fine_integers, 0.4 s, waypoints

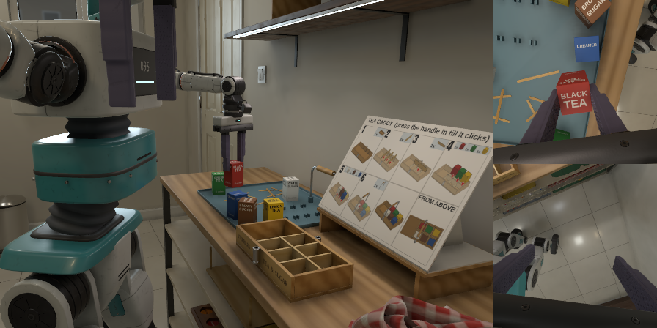R 288 -359 417, 0 0 -100, 0 -100 0, 128. L 273 426 156, 0 0 -100, -70 -72 -1, 46. Base. Camera 454 -798 432, -11 97 -21, 99 11 1
28786,-35900,41694,31412,-3,2,12800,27261,42551,15643,-29061,11787,-41,4588,0,0,0

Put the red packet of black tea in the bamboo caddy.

28822,-35909,41671,31418,-5,2,12800,34702,34756,20436,-28583,12992,67,4393,2,3,2
